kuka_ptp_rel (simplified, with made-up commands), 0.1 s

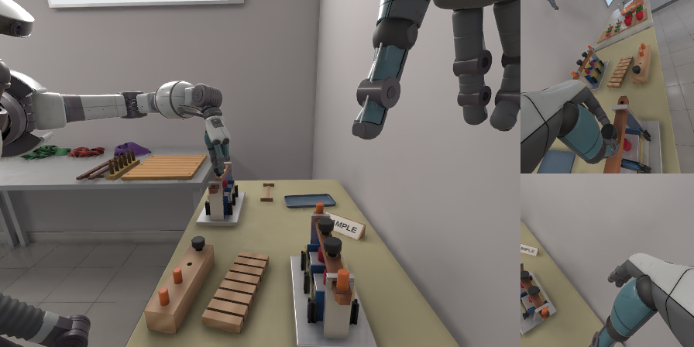R joints 23 110 19 91 105 -64 8, 679 -611 430, 0 0 -100, 100 0 0, 119, tips 21 -14 152, 30 130 154, 6 130 155. L joints 114 54 -82 113 104 -61 -26, 644 107 180, 1 0 -100, -15 99 0, 15, tips 23 -33 153, 23 -82 155, 9 -56 79. Torso joints 405. Base. Camera 446 -784 461, 35 88 -32, 93 -37 -2

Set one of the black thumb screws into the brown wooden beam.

R: PTP_REL {A1 0.12, A2 0.01, A3 0.04, A4 -0.05, A5 0.04, A6 -0.10, A7 -0.04}
L: PTP_REL {A1 -0.04, A2 -2.21, A3 0.41, A4 -3.18, A5 4.40, A6 -5.35, A7 -10.52}
L: GRIP(0.6)
SET_torso({t1 -1.0})
